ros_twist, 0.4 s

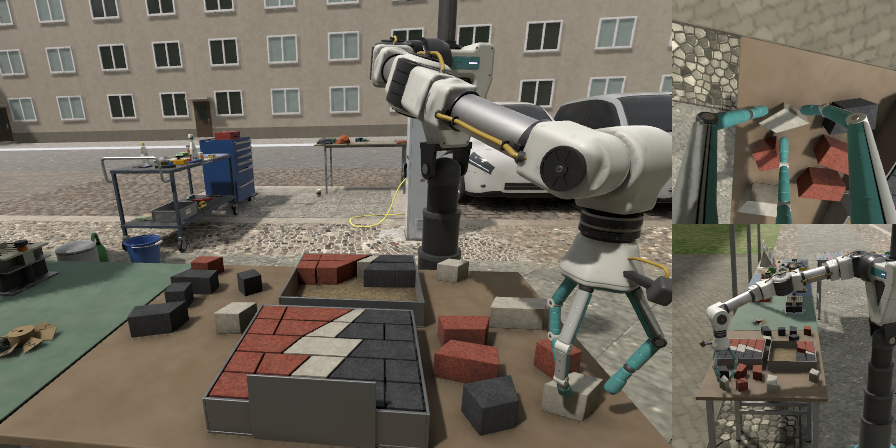R 718 -233 57, 0 0 -100, -67 -74 0, 57, tips 0 -35 200, 31 18 200, -30 17 200. Base. Camera 1026 -657 404, -92 26 -28, 28 96 -2

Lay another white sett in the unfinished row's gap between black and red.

twist: {linear: {x: 0.001, y: 0.001, z: -0.019}, angular: {x: 0.00, y: 0.00, z: 0.00}}
gripper: {position: 0.041}
thumb: {thumb_x: 0.000, thumb_y: 0.018, thumb_z: 0.000}
index: {index_x: -0.015, index_y: -0.009, index_z: 0.000}
middle: {middle_x: 0.013, middle_y: -0.008, middle_z: 0.000}
cmd_vel: {linear: {x: 0.000, y: 0.000}, angular: {z: 0.000}}
